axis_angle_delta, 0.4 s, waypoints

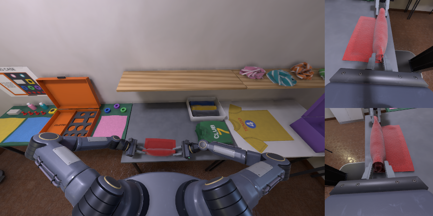R 343 -91 32, 2 80 -60, 100 -3 0, 32. L 350 140 34, -2 -80 -60, -100 3 0, 19. Base. Head 0 48. Camera 51 0 842, 67 0 -74, 0 -100 0

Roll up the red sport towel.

right position: 0.0 -0.1 0.2; rotation: 0.26 0.95 0.19 0.1; gripper: 1.6
left position: 0.0 0.0 0.0; rotation: 0.27 -0.92 -0.27 0.1; gripper: 1.6
base: 0.0 0.0 0.0
head: 0.1 0.0
